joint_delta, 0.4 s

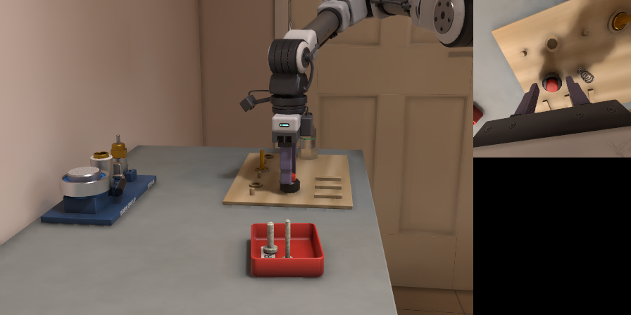R joints 70 98 -107 139 -98 73 -108, 551 -19 44, 0 0 -100, -6 -100 0, 54. Torso joints 659. Base. Camera 474 1038 360, 16 -95 -26, -99 -16 -2

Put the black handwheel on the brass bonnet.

R491485469492468489506500
